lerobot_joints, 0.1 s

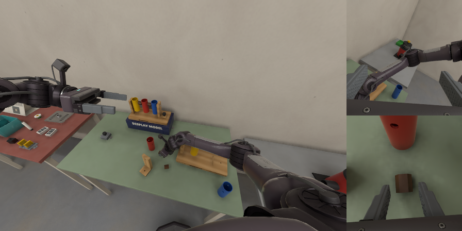R joints 44 27 -71 66 -38 -22 -120, 578 -75 41, 34 32 -88, 67 -74 0, 43. L joints 71 52 -48 97 -60 55 -104, 471 59 579, -23 -95 -19, -94 17 30, 110. Torso joints 881. Base. Camera 137 -23 798, 71 -21 -68, -28 -96 0
{"right_j1.pos": 44.4, "right_j2.pos": 26.7, "right_j3.pos": -71.2, "right_j4.pos": 66.1, "right_j5.pos": -37.7, "right_j6.pos": -21.9, "right_j7.pos": -120.4, "right_grip.pos": 39, "left_j1.pos": 71.3, "left_j2.pos": 51.6, "left_j3.pos": -48.2, "left_j4.pos": 97.5, "left_j5.pos": -60.0, "left_j6.pos": 54.7, "left_j7.pos": -103.5, "left_grip.pos": 100, "t1.pos": 880.6, "forward.pos": 0.0, "left.pos": 0.0, "turn_left.pos": 0.0}

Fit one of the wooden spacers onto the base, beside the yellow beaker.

{"right_j1.pos": 44.5, "right_j2.pos": 23.7, "right_j3.pos": -72.2, "right_j4.pos": 60.9, "right_j5.pos": -35.5, "right_j6.pos": -20.3, "right_j7.pos": -122.3, "right_grip.pos": 38, "left_j1.pos": 71.2, "left_j2.pos": 51.6, "left_j3.pos": -48.1, "left_j4.pos": 97.6, "left_j5.pos": -60.0, "left_j6.pos": 54.7, "left_j7.pos": -103.4, "left_grip.pos": 100, "t1.pos": 880.7, "forward.pos": 0.0, "left.pos": 0.2, "turn_left.pos": 0.0}
